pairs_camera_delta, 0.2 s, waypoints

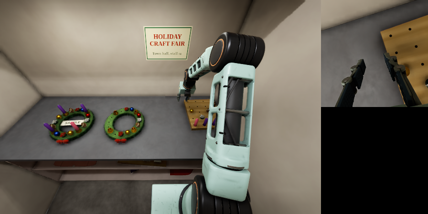R 169 -61 896, 0 41 91, 100 1 0, 49. Base. Camera 726, 0 -70 -72

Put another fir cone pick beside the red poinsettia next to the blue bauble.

position x=+102 y=-3 z=+6 rotation rx=-0.1 ry=+9.9 rz=+10.0 | base forward=+0 left=+0 turn_left=+0.0
